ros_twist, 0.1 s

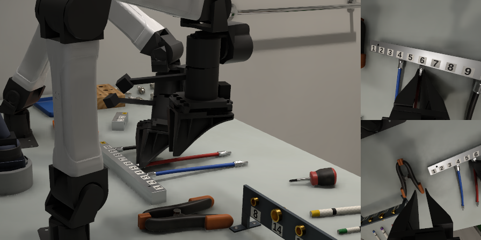R 267 -210 919, -2 0 -100, 8 100 0, 21. L 268 -20 822, -23 -36 -90, -12 93 -34, 10. Camera -97 -1124 1278, 36 88 -30, 93 -37 2

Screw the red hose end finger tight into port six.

right_twist: {linear: {x: 0.000, y: 0.000, z: 0.000}, angular: {x: 0.00, y: 0.00, z: 0.00}}
right_gripper: {position: 0.021}
left_twist: {linear: {x: -0.003, y: 0.009, z: -0.003}, angular: {x: -1.41, y: -0.24, z: -0.01}}
left_gripper: {position: 0.000}
